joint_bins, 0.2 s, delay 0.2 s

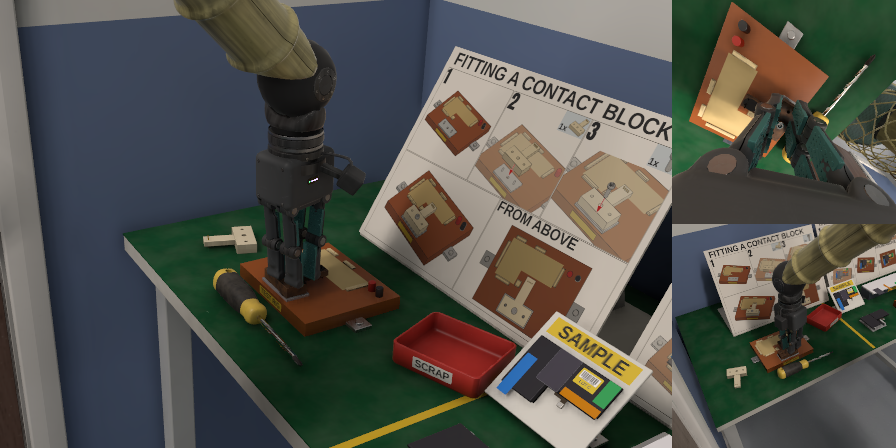R joints 151 -7 2 104 7 -47 92, 729 -156 58, 0 0 -100, -100 4 0, 17. Torso joints 407. Base. Camera 48 -749 529, 72 56 -42, 63 -78 4

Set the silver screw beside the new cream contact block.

128 128 128 128 128 128 128 0 128 128 128 128
